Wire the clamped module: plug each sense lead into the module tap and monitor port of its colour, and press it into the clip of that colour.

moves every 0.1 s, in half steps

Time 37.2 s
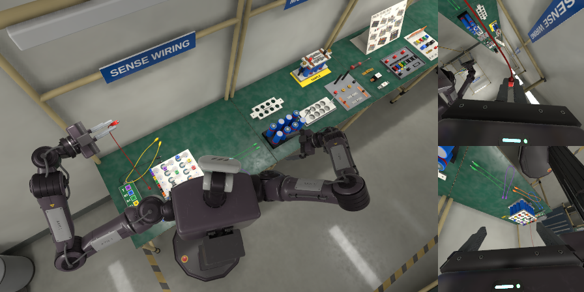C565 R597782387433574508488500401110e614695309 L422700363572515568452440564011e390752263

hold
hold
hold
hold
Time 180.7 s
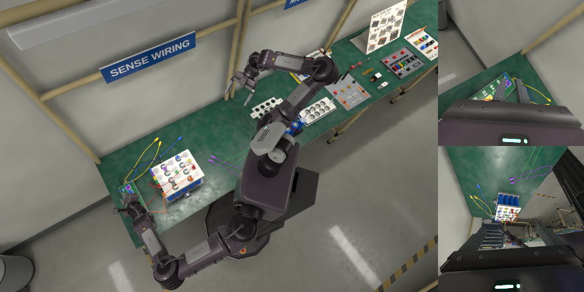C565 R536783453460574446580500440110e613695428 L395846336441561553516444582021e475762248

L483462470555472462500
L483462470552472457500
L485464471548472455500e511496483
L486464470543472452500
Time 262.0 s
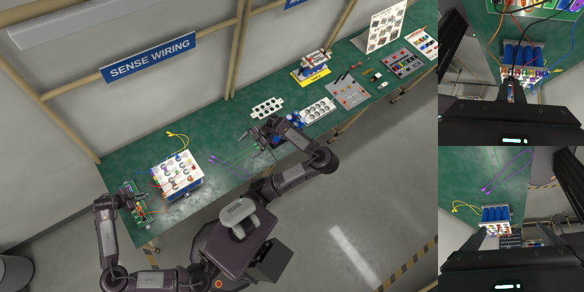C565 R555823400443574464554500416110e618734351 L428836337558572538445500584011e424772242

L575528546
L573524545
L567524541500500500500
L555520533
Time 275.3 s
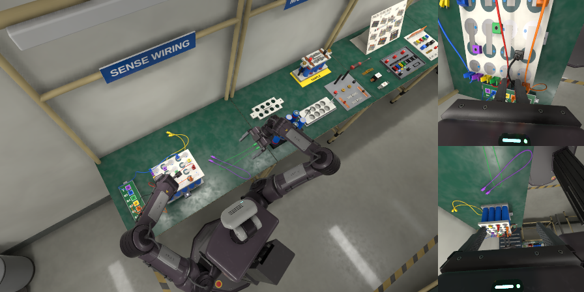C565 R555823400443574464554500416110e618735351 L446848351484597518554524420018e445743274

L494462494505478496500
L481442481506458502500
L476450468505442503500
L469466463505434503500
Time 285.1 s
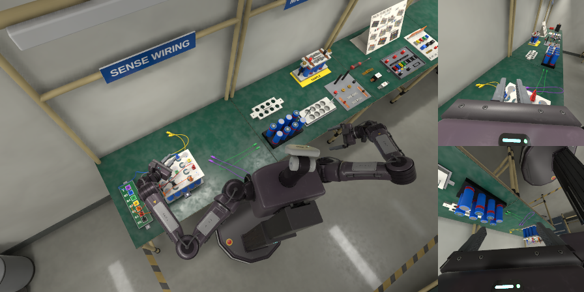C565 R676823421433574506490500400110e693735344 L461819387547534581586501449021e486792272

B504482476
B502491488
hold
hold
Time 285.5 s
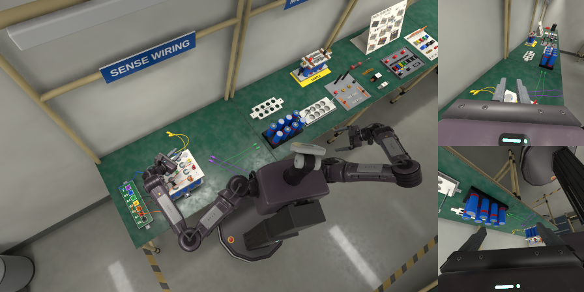C565 R682823419433574509487500401110e698734341 L465819392550534580585501447021e488791280

hold
hold
hold
hold
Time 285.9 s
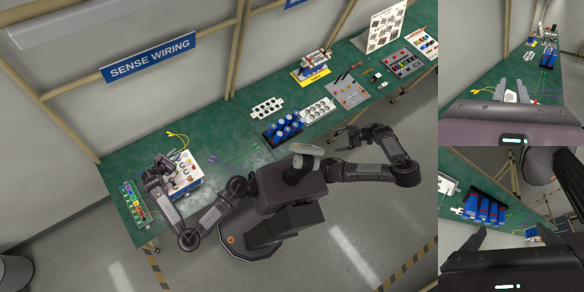C565 R682823420433574509487500401110e698735342 L465819392550534580585501447021e488792280

hold
hold
L500494500
L499474502497498498500
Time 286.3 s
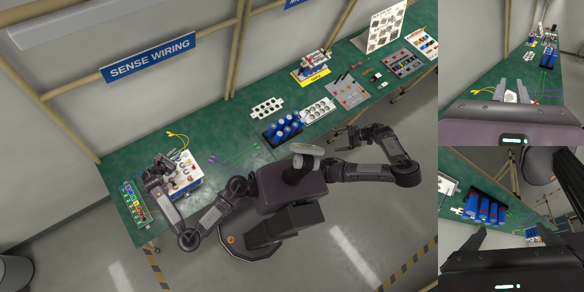C565 R681823419433574509487500401110e698735342 L465819392550534580585500447021e488792280

L498456506491494492500
L495470518481484481500
L490496530471476472500
L487512539463470464500
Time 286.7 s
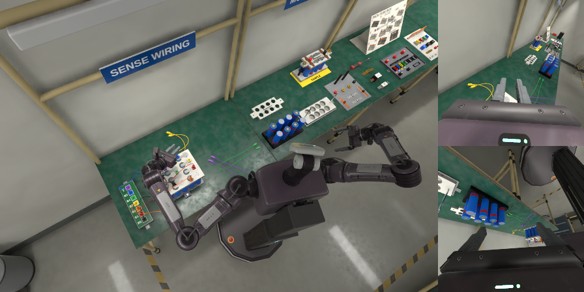C565 R682823419433574509487500401110e698735342 L463814397545540580589478461021e485792282

L485520542457466460500
L485522542456464457500e465504539
L487520542456464457500e463502545
L487520542456462457500e464496548
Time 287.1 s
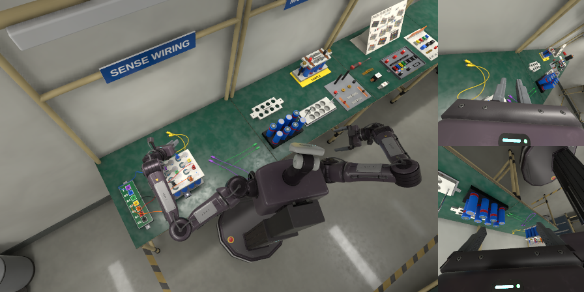C565 R682823420433574509487500401110e698735342 L460819407539553575582442498021e478792291

L486520543458458458500e467492548
L485520542461454461500e472492544
L486520541463452464500e475496543
L486520541463450464500
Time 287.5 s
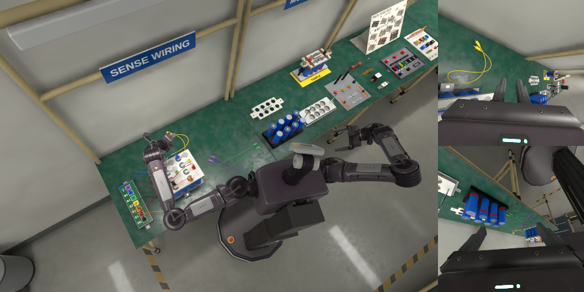C565 R682823420433574509487500401110e698735342 L457823416532563571559428537021e471791301

L485518542465448466500
L485518542465448466500
L486520541466448464500
L487518542470446466500
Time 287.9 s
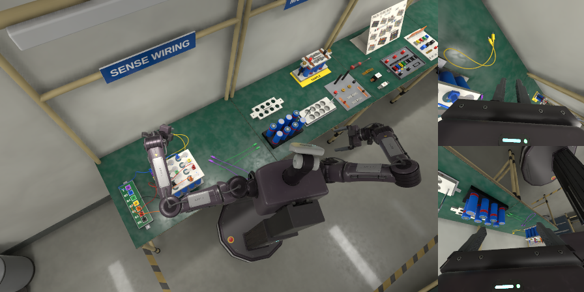C565 R682823420433574509487500401110e698735341 L453828426524574563512434574021e466788313

L486520541470442469500
L486518541474438471500
L486518541477438473500
L485518542477438476500
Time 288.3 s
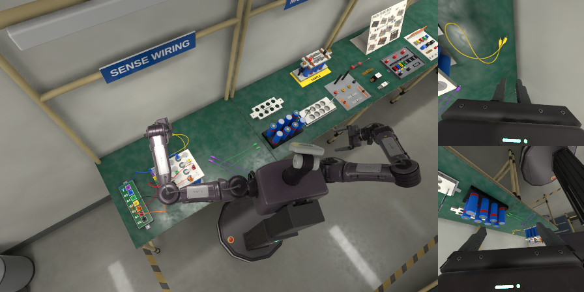C565 R682823420433574509487500401110e698735341 L450832435515581557469450580021e463786326

L483518541477436476500
L486518541477436476500e501480572
L486518541477436476500e502482578
L485516538481434478500
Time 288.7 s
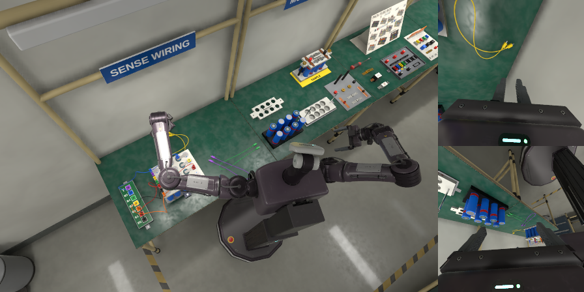C565 R682823420433574509487500401110e698734341 L446837445505589545422475557021e463782342

L487524535484432480500
L488532526488432485500
L491540518492430487500
L492544512493430488500
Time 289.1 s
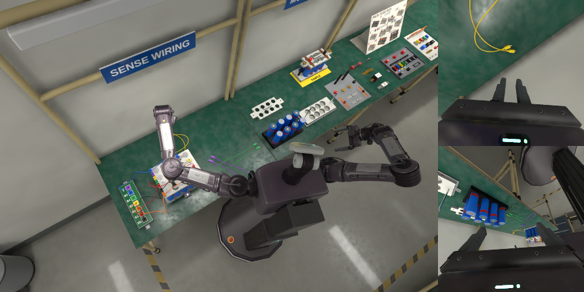C565 R682823420433574509487500401110e698735341 L443845451494593537401489511021e465783353

L493546510493430488500
L493548510494428491500
L493548510495428492500e517510547
L493546510500430496500e516510541
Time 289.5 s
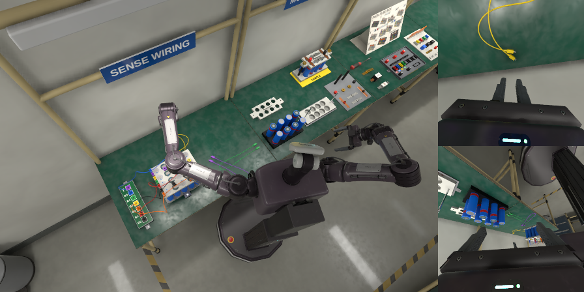C565 R682823420433574509487500401110e698734341 L441856454483595526409495459021e467785363

L492546509504428498500
L493546507506428499500
L493546507506430499500
L495542508504434500500
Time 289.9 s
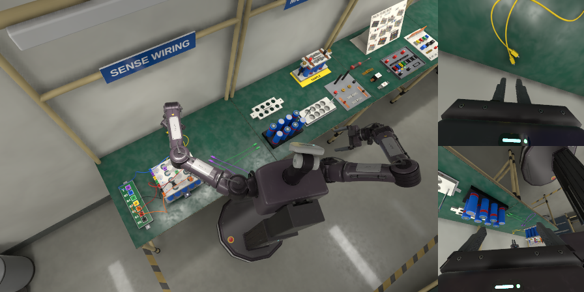C565 R682823420433574509487500401110e698735341 L439867456472594517443498418021e471790371

L495540508504440500500
L497540505504450500500
L498544503504462500500
L499546502502478501500
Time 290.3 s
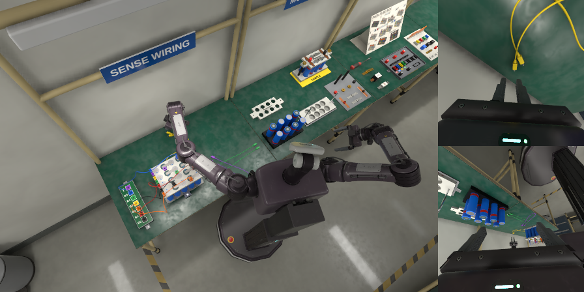C565 R682823420433574509487500401110e698735341 L439876458467594509474500404021e478795380

L499542497500492500500
L499524497
hold
L503498499
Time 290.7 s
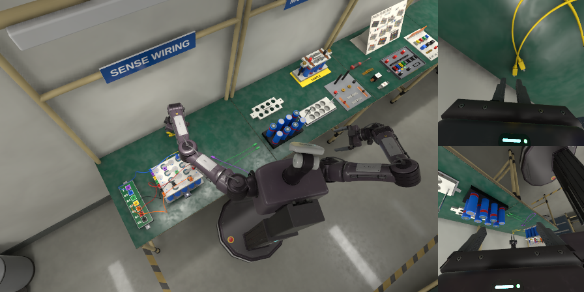C565 R682823420433574509487500401110e698735341 L438881458467594508475500403021e480798383

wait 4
L501498498
hold
hold
L497512493
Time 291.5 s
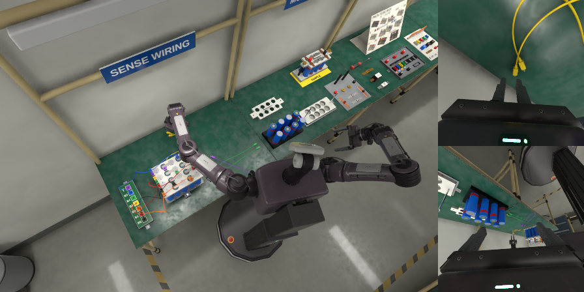C565 R682823420433574509487500401110e698735341 L439881458467594508475500403021e480798383

L492528487
L490534486
L492532490
L497526493
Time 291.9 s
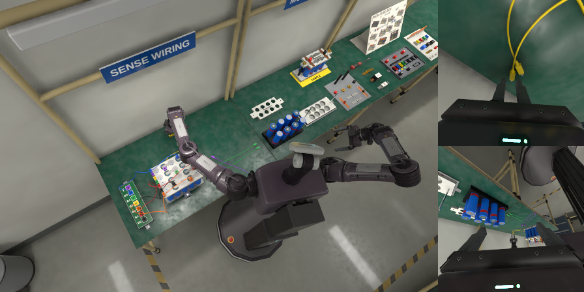C565 R682823420433574509487500401110e698735341 L437888456467594508475500403021e480801382

L500520496
L499510497
L501502498
hold
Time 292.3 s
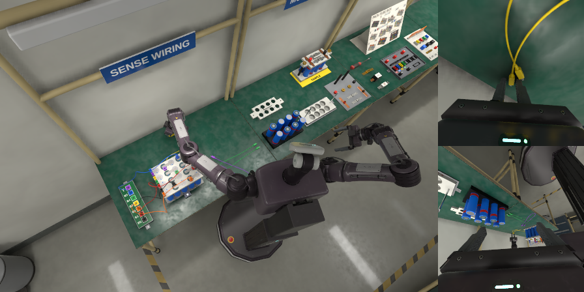C565 R682823420433574509487500401110e698735341 L437891456467594508475500403021e481803383

L502498497502498501479
L499498497
L499498497500500500500
hold
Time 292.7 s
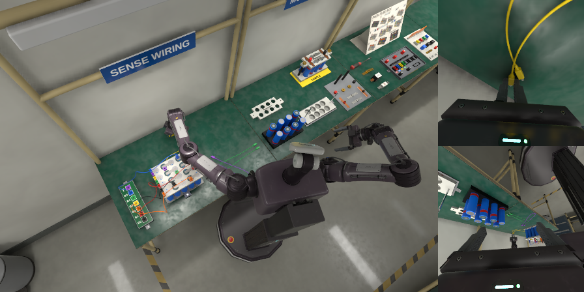C565 R682823420433574509487500401110e698735341 L437891456467594508476500403011e481803383

hold
hold
L501498498
L505496510
L511494524
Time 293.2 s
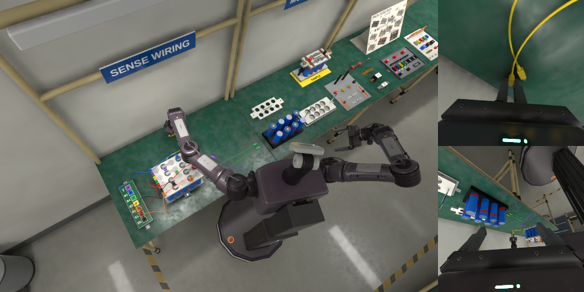C565 R682823419433574509487500401110e698735341 L437891458467594508476500403011e482803384

L515498529
L513500525500500500510
L508500513500500500508
hold
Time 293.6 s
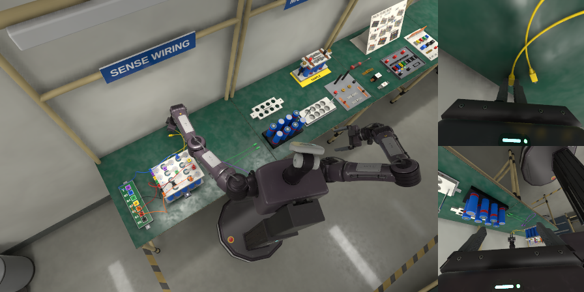C565 R682823420433574509487500401110e698735341 L440891463467594508476500403013e489803391

hold
hold
hold
L501498498502500501500
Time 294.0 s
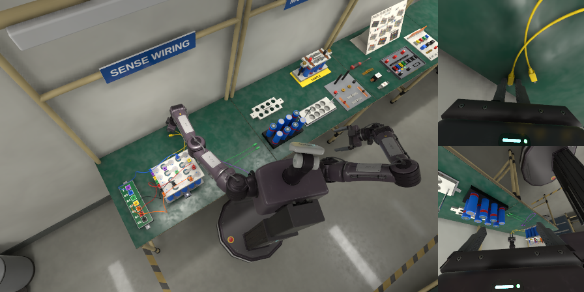C565 R682823420433574509487500401110e698735341 L439891462467594508476500403019e489803391

L504498498503500509500
L506498494504500517500e473496475
L507496493506500523500e474492478
L508496495507500526500e479500477
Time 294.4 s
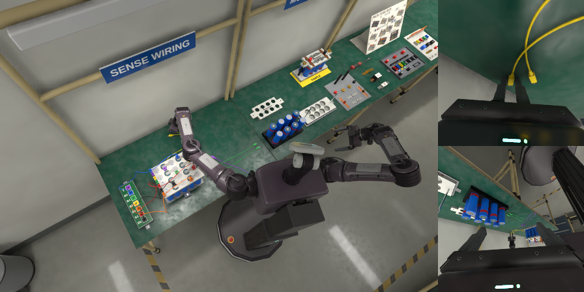C565 R682823420433574509487500401110e698734341 L440891462456589511476500403019e484802386

L509498497505500522500
L507498497505500515500
L504498498503500509500
hold
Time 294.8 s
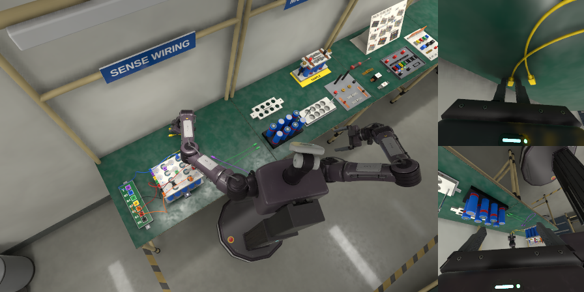C565 R682823420433574509487500401110e698734341 L442890462445583514476500403019e481803383

hold
hold
L499498497499500497500
L497498498499500497481
hold
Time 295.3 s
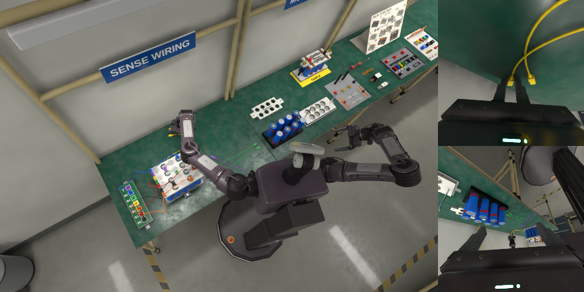C565 R682823420433574509487500401110e698734341 L441890462446583513476500403019e481803383

hold
L501498498
hold
hold
L499494497
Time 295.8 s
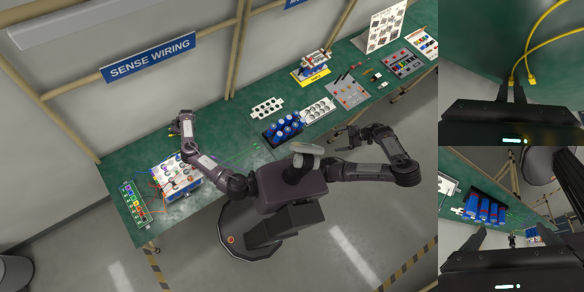C565 R682823420433574509487500401110e698734341 L441890462446583513476500403011e481803383

L499470497
L499438497
L501406498
L504384498503502499500
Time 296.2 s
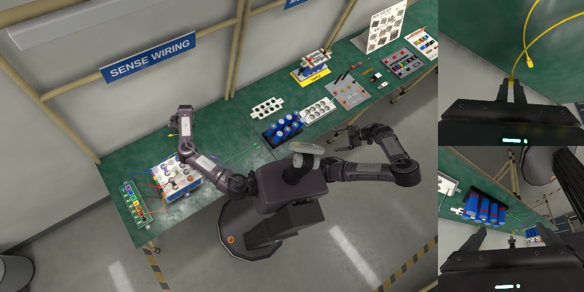C565 R682823420433574509487500401110e698734341 L442875462446583514475501403011e478798381

L508372498513510499500
L512370496523516498500
L519376496534524498500
L525380497544532498500e451474380
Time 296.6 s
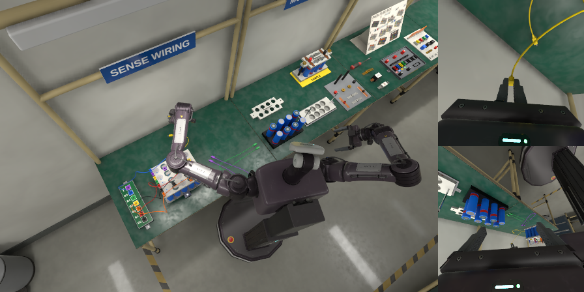C565 R682823420433574509487500401110e698734341 L445847462451578539462520410011e468790365

Re502502504 L533380497549536498500e460480370
L537376495550536499500e475488372
L538368493549534508500
L539368492544530517500
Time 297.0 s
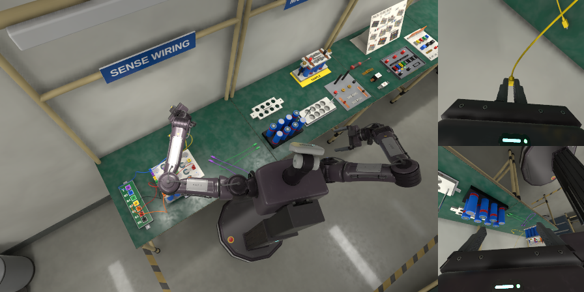C565 R682823419433574509487500401110e698734341 L453820460463556574440547435011e462786337

L535366490538524522500
L534366488536520526500
L533366486530514531500
L531366485525510535500
